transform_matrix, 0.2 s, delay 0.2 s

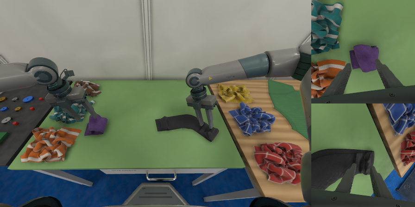R 451 -262 855, -36 -37 -86, -60 -62 51, 40. L 463 342 905, 2 -8 -100, 14 -99 8, 70. Base. Head 0 48. Camera 134 1 1371, 67 0 -75, 0 -100 0
right matrix: 0.716 -0.598 -0.359 0.451 -0.698 -0.616 -0.366 -0.262 -0.002 0.513 -0.859 0.855; gripper: 0.040
left matrix: 0.989 0.145 0.015 0.463 0.146 -0.986 -0.081 0.342 0.003 0.083 -0.997 0.905; gripper: 0.070
base: 0.000 0.000 0.000
head: 0.001 0.838

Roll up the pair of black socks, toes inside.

right matrix: 0.714 -0.675 -0.187 0.444 -0.700 -0.689 -0.187 -0.269 -0.003 0.264 -0.965 0.877; gripper: 0.045
left matrix: 0.989 0.145 0.015 0.464 0.146 -0.986 -0.080 0.342 0.003 0.081 -0.997 0.905
